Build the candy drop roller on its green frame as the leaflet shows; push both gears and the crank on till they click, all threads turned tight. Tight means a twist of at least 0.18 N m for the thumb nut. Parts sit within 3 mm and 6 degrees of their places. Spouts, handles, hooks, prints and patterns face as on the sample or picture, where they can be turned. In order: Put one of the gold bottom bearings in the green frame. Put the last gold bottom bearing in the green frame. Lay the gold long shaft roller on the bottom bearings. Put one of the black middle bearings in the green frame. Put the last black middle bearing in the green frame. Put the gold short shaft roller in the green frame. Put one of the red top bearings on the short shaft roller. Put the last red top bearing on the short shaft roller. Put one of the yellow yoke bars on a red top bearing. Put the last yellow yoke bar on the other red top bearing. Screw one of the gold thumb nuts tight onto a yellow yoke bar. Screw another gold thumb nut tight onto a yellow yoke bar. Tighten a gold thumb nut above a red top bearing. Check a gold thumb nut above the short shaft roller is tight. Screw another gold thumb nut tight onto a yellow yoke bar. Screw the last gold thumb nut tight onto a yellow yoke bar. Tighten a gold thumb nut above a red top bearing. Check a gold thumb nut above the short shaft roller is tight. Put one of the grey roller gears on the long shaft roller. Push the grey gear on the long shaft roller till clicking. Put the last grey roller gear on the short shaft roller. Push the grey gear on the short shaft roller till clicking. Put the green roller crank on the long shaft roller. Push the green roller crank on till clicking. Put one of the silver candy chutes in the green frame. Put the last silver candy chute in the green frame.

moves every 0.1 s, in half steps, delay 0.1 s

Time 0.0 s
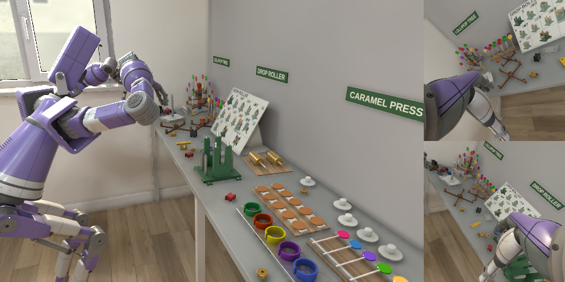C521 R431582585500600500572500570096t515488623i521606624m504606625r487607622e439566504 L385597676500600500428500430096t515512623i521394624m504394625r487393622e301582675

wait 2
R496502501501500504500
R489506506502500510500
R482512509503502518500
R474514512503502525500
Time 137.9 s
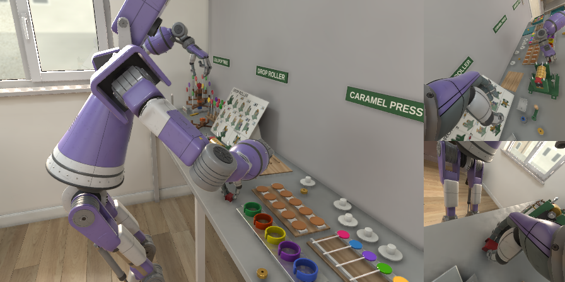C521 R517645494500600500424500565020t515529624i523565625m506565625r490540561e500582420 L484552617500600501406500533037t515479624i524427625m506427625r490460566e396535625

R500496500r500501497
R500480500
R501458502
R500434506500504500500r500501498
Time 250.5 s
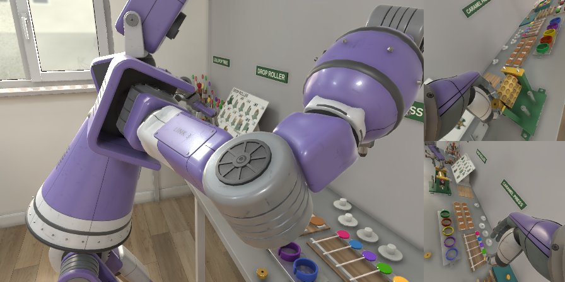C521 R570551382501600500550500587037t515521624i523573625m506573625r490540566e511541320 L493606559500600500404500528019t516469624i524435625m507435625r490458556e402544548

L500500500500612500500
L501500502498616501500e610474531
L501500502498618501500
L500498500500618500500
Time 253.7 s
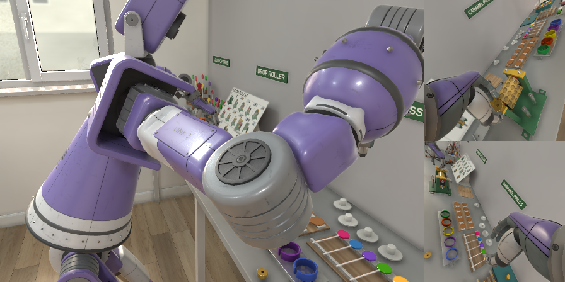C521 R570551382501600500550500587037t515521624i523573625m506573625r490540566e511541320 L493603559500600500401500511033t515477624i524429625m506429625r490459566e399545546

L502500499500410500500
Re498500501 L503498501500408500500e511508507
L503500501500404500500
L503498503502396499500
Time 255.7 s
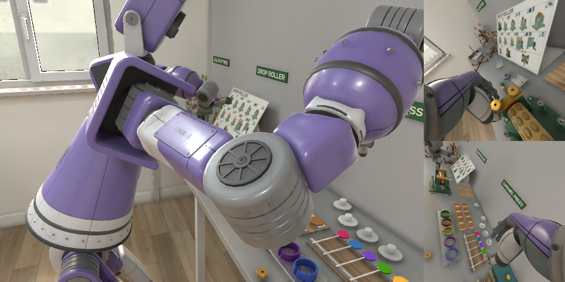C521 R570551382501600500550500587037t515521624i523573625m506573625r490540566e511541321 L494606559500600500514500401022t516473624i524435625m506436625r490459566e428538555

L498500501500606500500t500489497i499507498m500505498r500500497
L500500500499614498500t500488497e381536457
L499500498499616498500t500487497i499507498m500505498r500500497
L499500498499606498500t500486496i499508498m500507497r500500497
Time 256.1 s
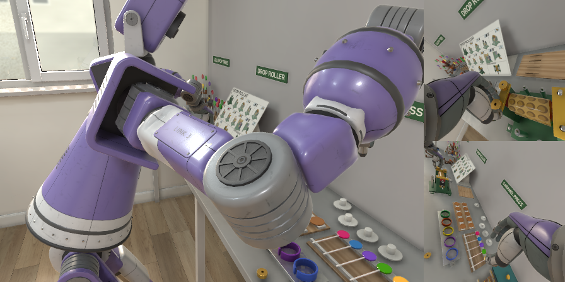C521 R570551382501600500550500587037t515521624i523573625m506573625r490540566e511541321 L494606559499600499448499414020t516471624i524436625m506437625r490459563e407544550

L498500501499602498500
L498500501499592498500r500500497e478500487
L500500500497584499500i498509497
L500500500497582499500
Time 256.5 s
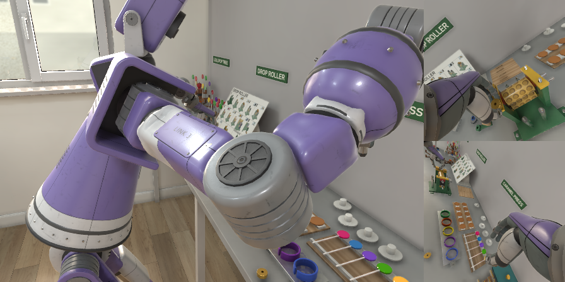C521 R570551382501600500550500587037t515521624i523573625m506573625r490540566e511541321 L494606559499600500405499469019t516470624i524436625m506436625r490459560e397546545

L500500500497586499500r500499498e529498515
L498500501500590500500
L498500501500600500500
L500500500500610500500r500499499
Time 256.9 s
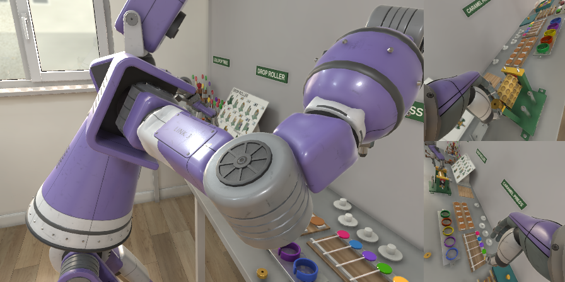C521 R570552382501600500550500587037t515521624i523573625m506573625r490540566e511541321 L494606559500600500404500527019t516470624i524436625m506436625r490459557e402545547

L500500500498614501500
L500500500500618500500
L500500500500618500500
L500500500500618500500e614476513
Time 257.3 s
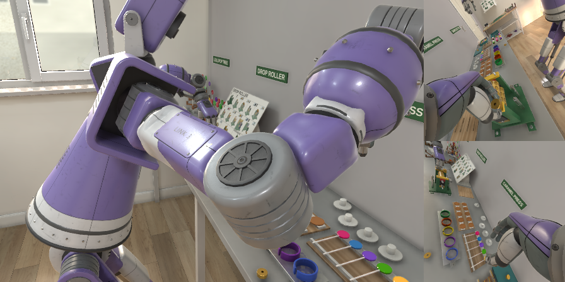C521 R570551382501600500550500587037t515521624i523573625m506573625r490540566e511541321 L494606559500600500451500587019t515470624i524436625m506436625r490458556e421540554

L500500500500618500500t501492498i499506499m500505498r500499499
L498498501500620500500
L497500499501614502500i499506498e577490495
L500500500501604502500
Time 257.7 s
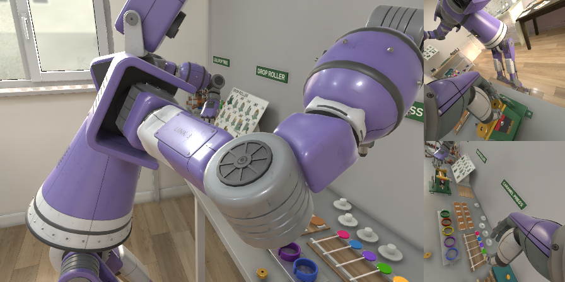C521 R570551382501600500550500587037t515521624i523573625m506573625r490540566e511541321 L494606559501600499533500595019t515471624i524436625m506436625r490457555e442537555

L500498500500588500500
L498498501500556500500i499505499
L498500501500524500500
Lt501490497
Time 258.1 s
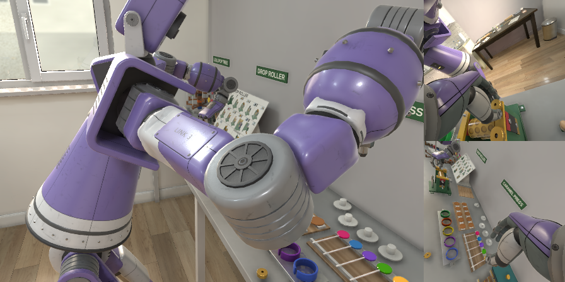C521 R570551382501600500550500587037t515521624i523573625m506573625r490540566e511541321 L494606559500600499581501559020t515471624i524437625m506437624r490457555e450535554

Lt501488496i499506498m499506498
Lt501489497i499505498m500505498
L500500500500496500500t500496499i500502499m500502499
L500500500500494500500t500501500i500499500m501499500e502494499
L498500501500494500500t500501500i500499500m500498500
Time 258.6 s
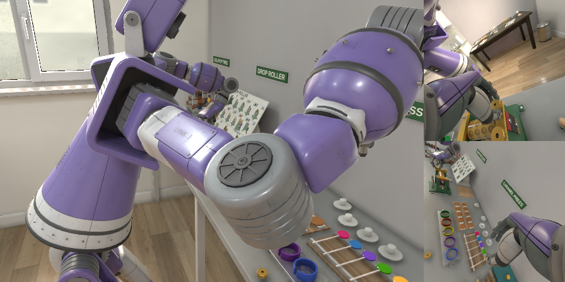C521 R570551382501600500550500587037t515521624i523573625m506573625r490540566e511541321 L494606559500600499582501557020t515472624i523436625m506437624r490457555e451536554

L500498500502490499500t500502500i500498500m500498500
L500496500500470500500t500502500i500497500m500498500
L500492500500444500500t500504500i500494500m500495500r500501501
L498488501500414500500r500502505
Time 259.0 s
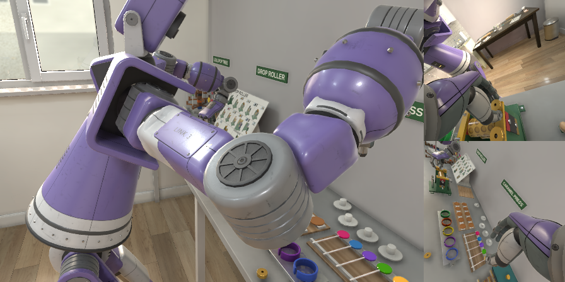C521 R570551382501600500550500587037t515521624i523573625m506573625r490540566e511541321 L494606559500600500576500565025t515474624i524434625m506434625r490457555e450535554

L498484501500394500500r500502507e436502507
L498488501500384500500m500498501r500502507e416504504
L500494500500380500500t500501501r500501505e399512499
L500498500500378500500r500501503
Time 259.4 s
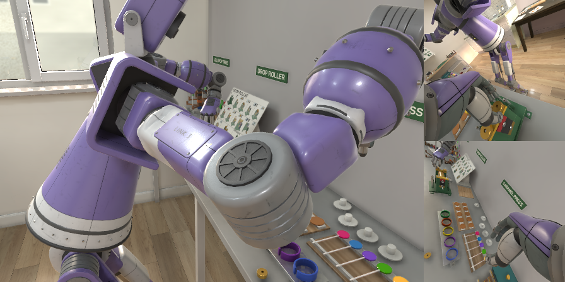C521 R570551382501600500550500587037t515521624i523573625m506573625r490540566e511541321 L494603559499600500517500599033t515477624i524429625m506429625r490459562e438536556

L500500500499380498500r500500502
L499498498501382497500
L497500499502380499500
L499500498500388500500e404530461
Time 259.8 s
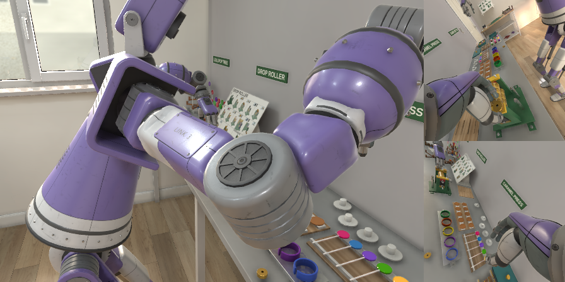C521 R570551382501600500550500587037t515521624i523573625m506573625r490540566e511541321 L494603559499600500437499578034t515478625i524429625m506429626r490460565e415541553

L499500498499392498500
L502498499501400497500
L500498500502406499500e459508475
L501500497500410500500
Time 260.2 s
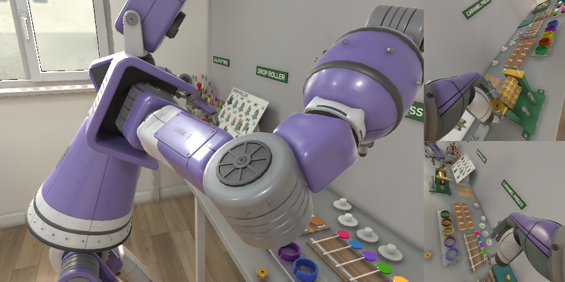C521 R570551382501600500550500587037t515521624i523573625m506573625r490540566e511541321 L493603559499600500401499513034t515478625i524429625m506429626r490460566e399545546

L501500497500412500500
L502500499500410500500
L503498501502408499500e529498515
L501500502502400499500
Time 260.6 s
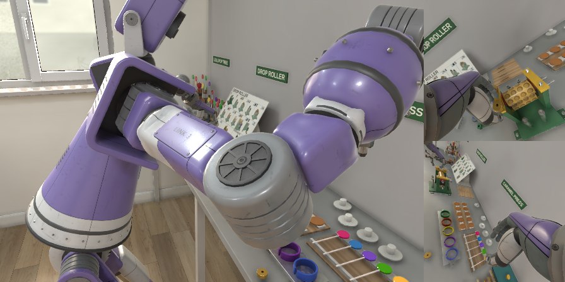C521 R570551382501600500550500587037t515521624i523573625m506573625r490540566e511541321 L493603558499600499412499453034t515478625i524429625m506429626r490460566e397545545

L503500501502390499500
L503508501500384500500
L503514501500384500500
L501516502501394502500
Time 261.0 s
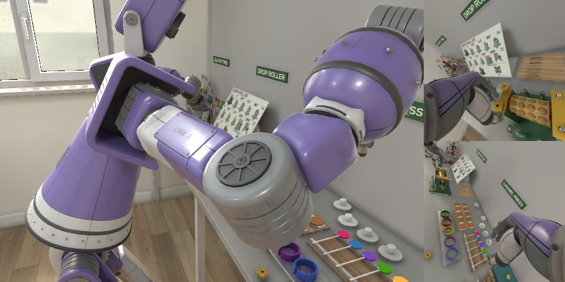C521 R570551382501600500550500587037t515521624i523573625m506573625r490540566e511541321 L494603558500600499467499406034t515478625i524429625m506429626r490460566e412542552

L500512500501414504500e598478517
L500508500501452504500e560484507
Re500494500 L500502500501482502500
hold
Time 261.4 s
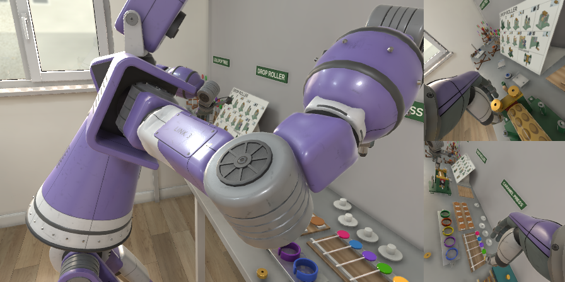C521 R570551382501600500550500587037t515521624i523573625m506573625r490540566e511541321 L494606558500600500525500403034t515478625i524429625m506429626r490460566e431538555

hold
hold
L501500502500504500500t500495500i500502501m500505500
L501500502500506500500t500494500i500508501m500506500
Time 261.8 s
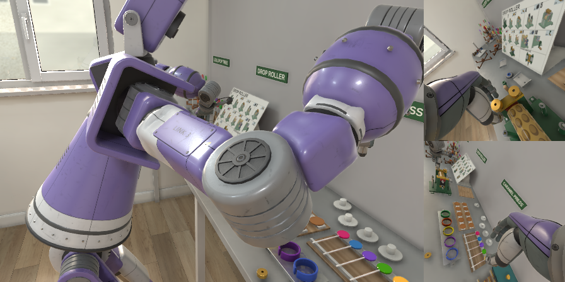C521 R570551382500600500550500587037t515521624i523573625m506573625r490540566e511541320 L494606558500600500526500403034t515478625i524429625m506429626r490460566e431537555

L498500501500508500500t500494500i500504500m500506500
L498500501500512500500t500494500i500506500m500506500
L500500500500532500500t500497499i500502499m500501499
L500502500499556498500t501490497i499505498m500503498r500500499
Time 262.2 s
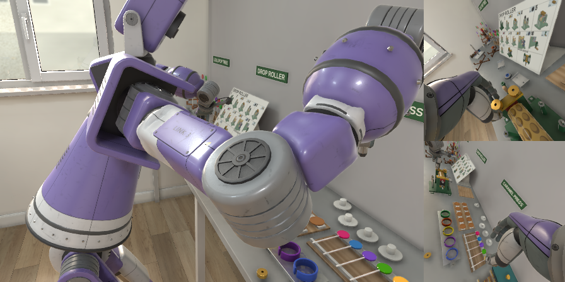C521 R570551382501600500550500587037t515521624i523573625m506573625r490540566e511541320 L494606559500600500520500402022t515473625i524435626m506436626r490460566e430538555

L498502501499584498500t501484495i499508498m500506497r500500497
L498500501500606500500t501482494i499508498m500508497
L498500501500616500500t501482494i499509497r500500497
L498500501499616498500i499510497m499508497r500500497e400530454
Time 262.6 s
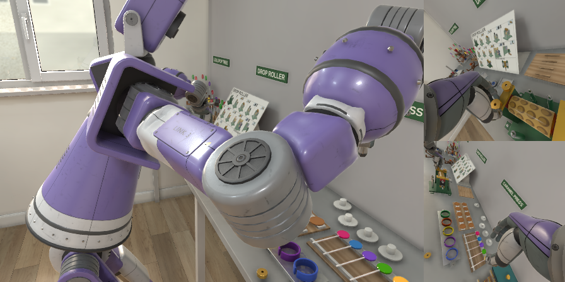C521 R570551382501600500550500587037t515521624i523573625m506573625r490540566e511541320 L494606558499600499468499405019t516471624i524436625m506437625r490460563e413542552

L498500501499606498500t500483495
L498500501499598498500r500500497
L499500503499592498500e479500489
L499500503499586498500r500499497
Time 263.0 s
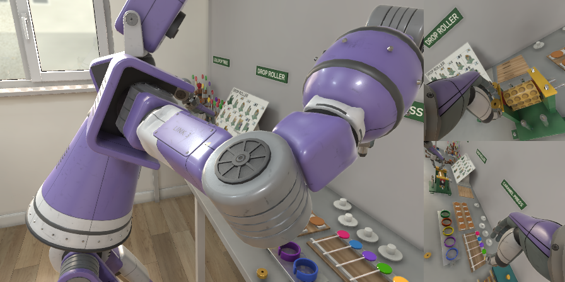C521 R570551382501600500550500587037t515521624i523573625m506573625r490540566e511541320 L494606559499600500411499454018t516470624i524436625m505436625r490460560e398545545

L499500503499582498500
L501502502498584501500
L501502502498592501500t499484495r500499499
L500500500498600501500
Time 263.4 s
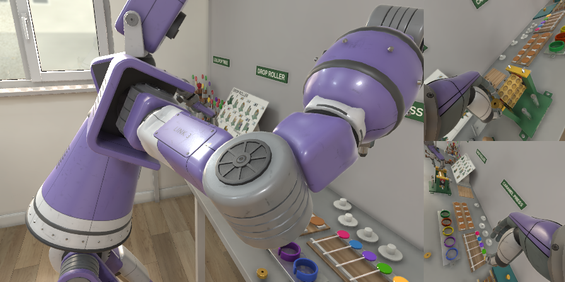C521 R570551382501600500550500587037t515521624i523573625m506573625r490540566e511541320 L494606559500600501401499512018t516470624i525436625m505436625r490459557e400544546

L498500501497606499500
L501502502498614501500
L501502502498616501500
L500500500500618500500e616474525
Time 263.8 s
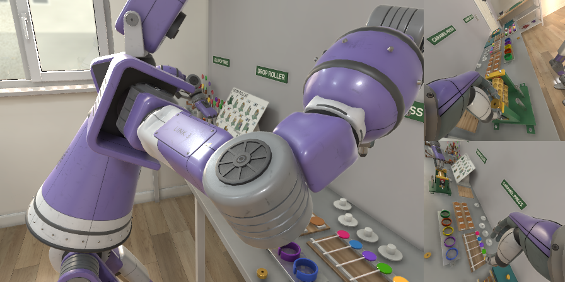C521 R570551382501600500550500587037t515521624i523573625m506573625r490540566e511541320 L494606559500600500434500575018t515469624i525436625m505436625r490458556e415542553

L500500500500620500500
L501500502501618502500
L500502500501618502500
L500500500501616502500e583488494
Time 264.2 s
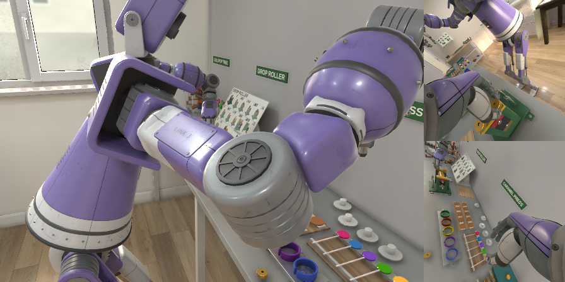C521 R570551382501600500550500587037t515521624i523573625m506573625r490540566e511541320 L494606559501600500512500599018t514470624i524437625m505436625r490458556e437537556

L500500500501606502500
L500500500501590502500t503483495i498509497r500499499
L500502500500556500500
L500500500500524500500
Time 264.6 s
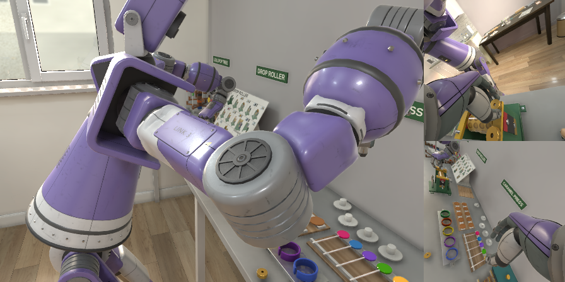C521 R570551382501600500550500587037t515521624i523573625m506573625r490540566e511541320 L494606559500600500575500566018t514470624i524437625m505436625r490458556e449536554

hold
hold
L500502500500496500500t501486496i498508498m501506498
L500502500500494500500t500495499i499503499m500502499
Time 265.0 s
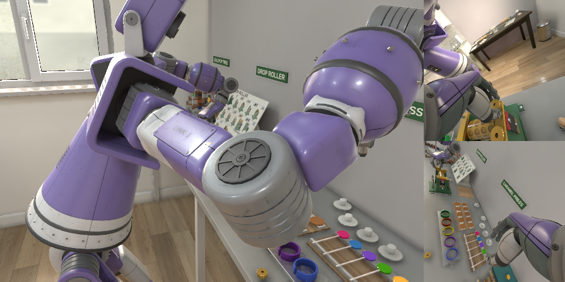C521 R570551382501600500550500587037t515521624i523573625m506573625r490540566e511541320 L494606559500600500582500557018t515470624i524437625m505437625r490457555e451536554

L500500500500494500500t500501500i500499500m500499500
L500500500500490500500t500501500
L500496500500466500500t500501500i500498500m500498500e490496502
L498492501500440500500t501502500i500498500m500498500
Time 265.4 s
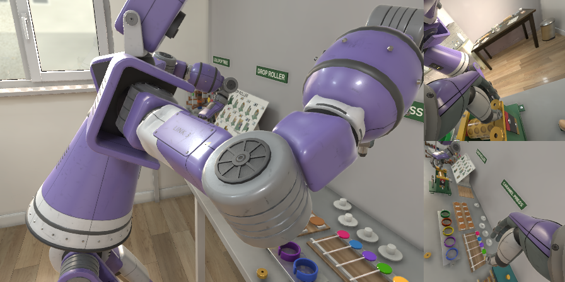C521 R570551382501600500550500587037t515521624i523573625m506573625r490540566e511541320 L494606559500600500579500561022t514472624i524436625m506435625r490457555e450536554

L498486501500412500500t501505500i500494500m500495500r500501501
L498484501500392500500t501505500m500495500r500501505
L500488500500384500500i500496500r500501506
L500494500500380500500t500501500r500501505
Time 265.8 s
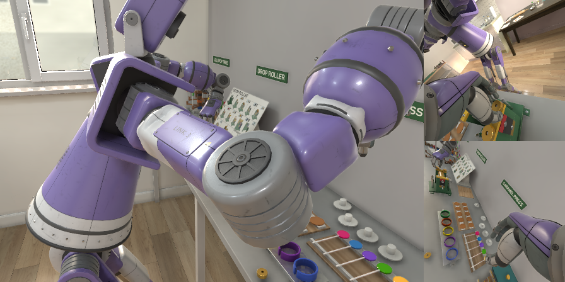C521 R570551382501600500550500587037t515521624i523573625m506573625r490540566e511541320 L494604559500600500534500594031t515477624i524430625m506430625r490458557e442537555

L500500500500380500500m501499500r500501505
L497500499499382498500r500501504
L497500499499382498500r500501503
Re498500501 L499500498500382500500e391530466
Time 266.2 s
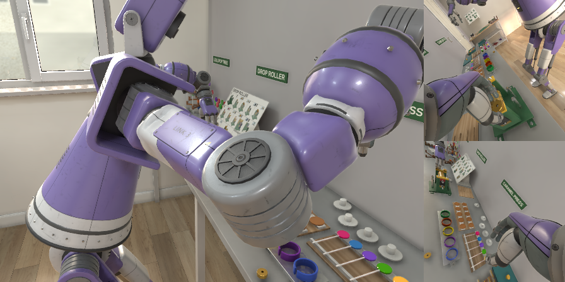C521 R570551382501600500550500587037t515521624i523573625m506573625r490540566e511541320 L494604559499600500453500588034t515478624i524429625m506429625r490459564e421540554

L501500497502386499500r500500501
L503498497501396497500
L500498500501402497500e443512468
L500500500499410498500
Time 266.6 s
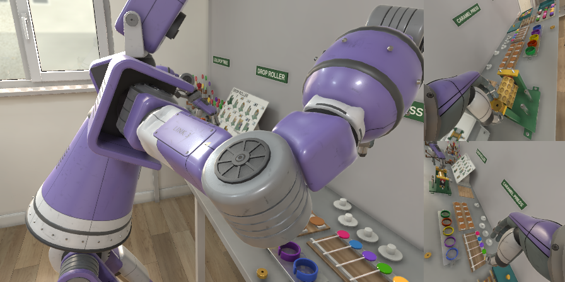C521 R570551382501600500550500587037t515521624i523573625m506573625r490540566e511540320 L494604559499600500404499527034t515478624i524429625m507428625r490460566e402545547

L501500497500412500500
L499500498500412500500e494502496
Re501506502 L502498499500410500500e510510505
L501500502500406500500
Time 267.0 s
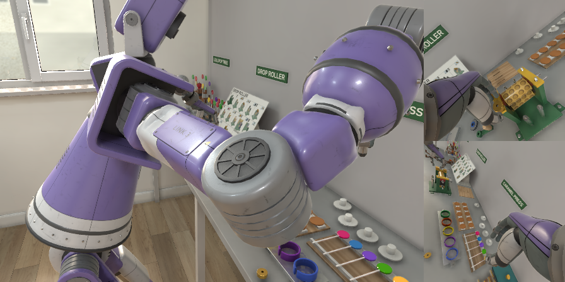C521 R570551382501600500550500587037t515521624i523573625m506573625r490540566e511541320 L493604558499600500406499466034t515478624i524429625m507428625r490459566e397545545

L503496503501398497500
L501506502502390499500
L503508501502386499500
L502514499501386502500
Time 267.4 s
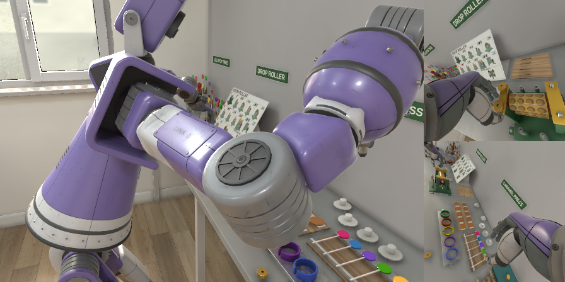C521 R570551382501600500550500587037t515521624i523573625m506573625r490540566e511541321 L493604559500600499451500413034t515478624i524429625m507428625r490459566e407544550

L500516500501396502500
L500512500501418502500e597476515
L500506500501456502500
hold
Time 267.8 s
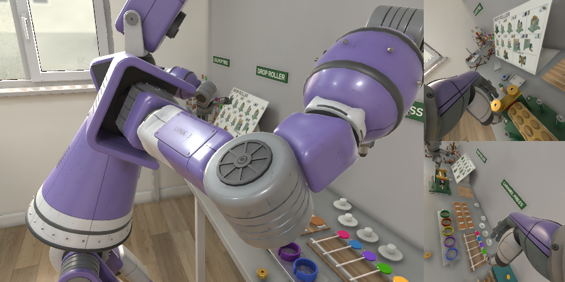C521 R570551382501600500550500587037t515521624i523573625m506573625r490540566e511541321 L494606559501600500519500402034t515478624i524429625m507428625r490459566e429538555

L498502501499498503500
L500502500
hold
Lt500495500i500505500m500504500
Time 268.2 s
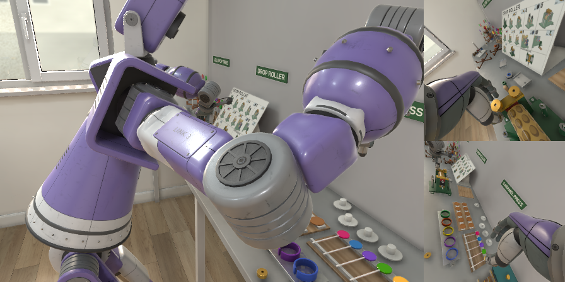C521 R570551382501600500550500587037t515521624i523573625m506573625r490540566e511541321 L494606559500600500526500403034t515478624i524429625m507428625r490459566e431537555

L500500500500504500500t500490500i500510500m500510500
L500500500499506498500t500496500i500502500m500501500
L500500500499508498500t501487496i499505498m499505498r500500498
L500500500500518500500t502476491i498510496m499509496r500500497
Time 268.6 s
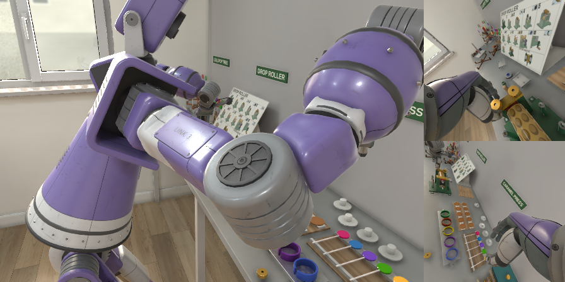C521 R570551382501600500550500587037t515521624i523573625m506573625r490540566e511541321 L494606559500600500524500403023t515472625i524435626m507435625r490459566e431537555

L500500500500542500500t504468486i498515495m499514494r500500497
L499500503500572500500t503470487r500500497
L499498503500600500500t503470488i498515495m500513495r500500497
L499498503500616500500r500500497
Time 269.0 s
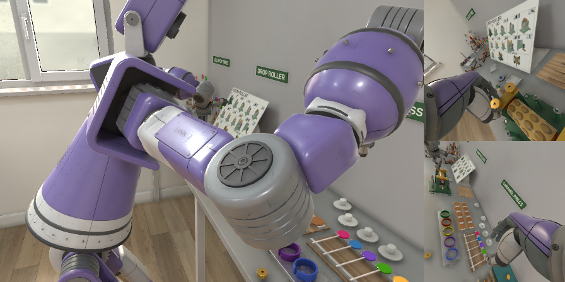C521 R570551382501600500550500587037t515521624i523573625m506573625r490540566e511541321 L494607558500600499496499400018t516469623i524436625m505436624r490459562e422540554

L499500503499620498500m500512495r500500497
L499500503499618498500t502470487r500499497
L498500501501606497500
L501500502501594497500
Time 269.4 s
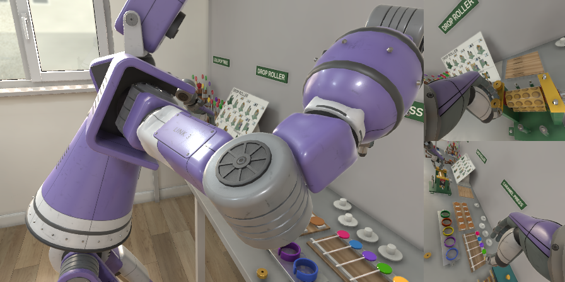C521 R570551382501600500550500587037t515521624i523573625m506573625r490540566e511541321 L494607558499600499425498434017t516469624i524436625m506436624r490459558e401545547

L501498502499580498500r500499498
L501498502499572498500
L503498501499568498500e512500508
Re500494500 L502498499499566498500
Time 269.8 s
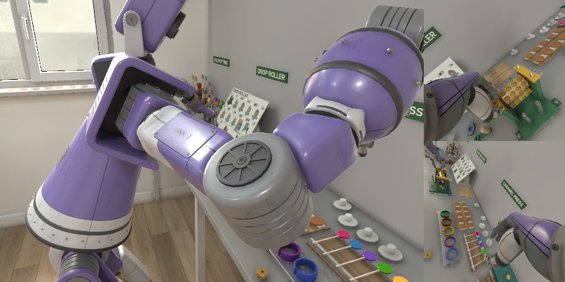C521 R570551382501600500550500587037t515521624i523573625m506573625r490540566e511541321 L493607559499600500401499487017t516469624i524436625m506436624r490458556e398543545

L502498499499566498500
L502498499500564500500
L502498499500566500500
L502498499500568500500t501471488r500499500
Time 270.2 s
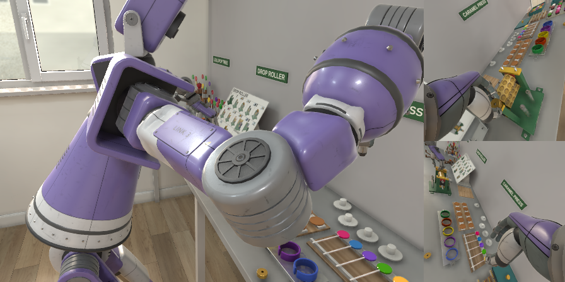C521 R570551382501600500550500587037t515521624i523573625m506573625r490540566e511541320 L493607559500600499405500531017t516469624i524436625m506436624r490458556e403543548

L502498499500566500500
L502498499502566499500
L501498497500566500500
L501498497500566500500
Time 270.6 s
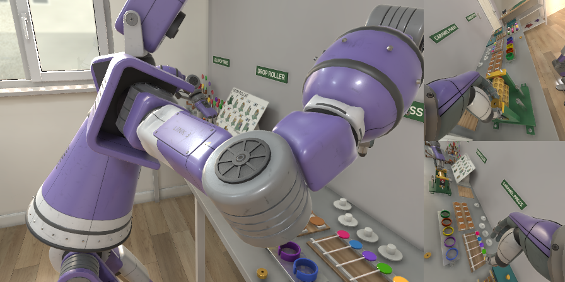C521 R570551382501600500550500587037t515521624i523573625m506573625r490540566e511541320 L494607559500600500429501570017t516469624i524436625m506436624r490457556e413542552

L501498497501566502500
L501498497501568502500t499471487e564484512
L499498498501568502500
L499498498500558500500
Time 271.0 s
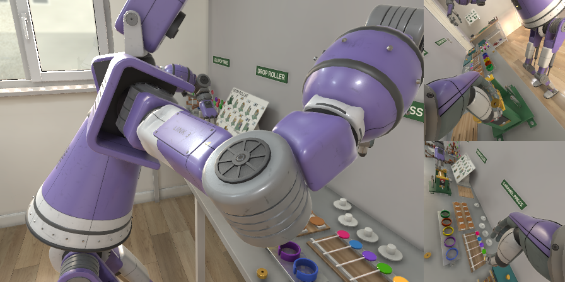C521 R570551382501600500550500587037t515521624i523573625m506573625r490540566e511541320 L494607559500600499468501595017t517469624i523436625m505437624r490457556e426540555

L499498498500544500500
L499498498501532502500
L499498498501524502500t496471487i498516494
L499500498500494500500
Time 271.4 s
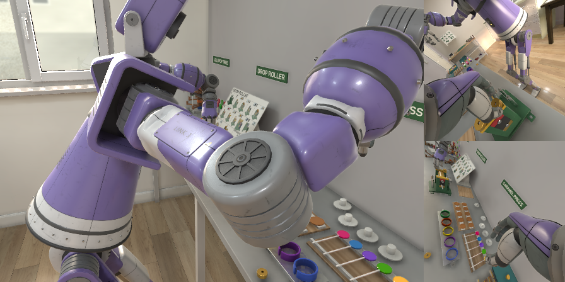C521 R570551382501600500550500587037t515521624i523573625m506573625r490540566e511541320 L494607559501600499499501600017t519469624i523435625m505438624r490457556e434538556

Lt494471487
hold
L500498500500500500500
hold
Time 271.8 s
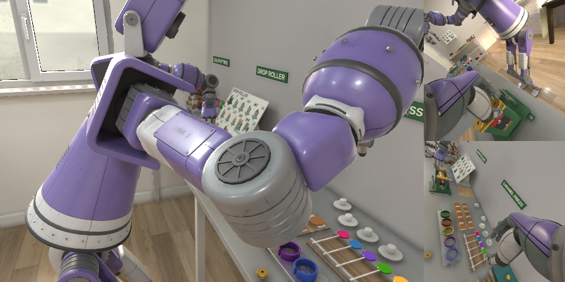C521 R570551382501600500550500587037t515521624i523573625m506573625r490540566e511541320 L494607559501600499496501600017t518469624i524436625m505437624r490457556e433539556

L500498500500504500500
L500498500500512500500
L500498500500516500500t494471488i498516495
L499498498500512500500
